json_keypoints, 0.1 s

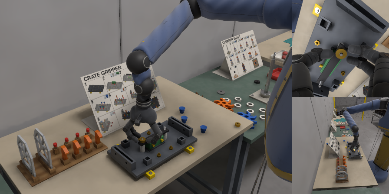R 614 -174 91, 1 0 -100, 100 -5 1, 32, tips 0 -28 158, 15 26 160, -15 26 160. Base. Camera 273 826 919, 27 -82 -50, -95 -32 1
{"arm": {"points": [613.6, -173.8, 210.9, 588.6, -172.4, 90.7, 640.3, -174.8, 91.1], "thumb": [0.0, -27.8, 158.5], "index": [15.2, 26.5, 160.2], "middle": [-15.2, 26.3, 159.8]}, "base": [0.0, 0.0, 0.000]}

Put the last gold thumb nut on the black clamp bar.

{"arm": {"points": [613.7, -174.1, 223.4, 587.6, -172.6, 103.2, 641.3, -175.1, 103.6], "thumb": [0.0, -29.8, 158.5], "index": [15.2, 28.5, 160.2], "middle": [-15.2, 28.3, 159.8]}, "base": [0.0, 0.1, 0.000]}
